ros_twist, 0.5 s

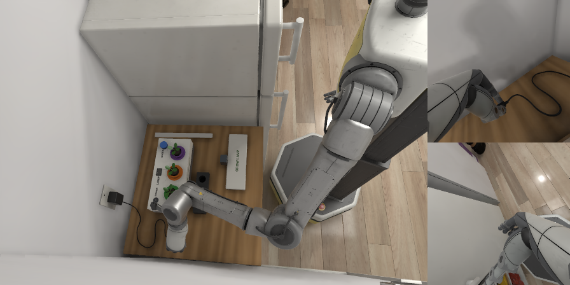R 119 -188 803, 81 51 -29, 7 -58 -81, 104, tips 9 -10 133, 25 112 135, 7 113 135, -11 113 131. L 466 688 945, 10 -8 -99, 28 -95 11, 0, tips 17 -39 134, 17 -62 135, 7 -48 68, -11 -46 61. Base. Camera 182 645 2046, 27 -30 -92, -90 -41 -13

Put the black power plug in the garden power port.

right_twist: {linear: {x: -0.001, y: 0.000, z: 0.000}, angular: {x: 0.00, y: 0.00, z: 0.00}}
right_gripper: {position: 0.104}
right_thumb: {thumb_x: 0.000, thumb_y: 0.000, thumb_z: 0.000}
right_index: {index_x: 0.000, index_y: 0.000, index_z: 0.000}
right_middle: {middle_x: 0.000, middle_y: 0.000, middle_z: 0.000}
right_ring: {ring_x: 0.000, ring_y: 0.000, ring_z: 0.000}
left_twist: {linear: {x: 0.068, y: -0.046, z: 0.080}, angular: {x: -0.37, y: -0.67, z: -0.56}}
left_gripper: {position: 0.000}
left_thumb: {thumb_x: 0.000, thumb_y: 0.000, thumb_z: 0.000}
left_index: {index_x: 0.000, index_y: 0.000, index_z: 0.000}
left_middle: {middle_x: 0.000, middle_y: 0.000, middle_z: 0.000}
left_ring: {ring_x: 0.000, ring_y: 0.000, ring_z: 0.000}
cmd_vel: {linear: {x: 0.000, y: 0.000}, angular: {z: 0.000}}
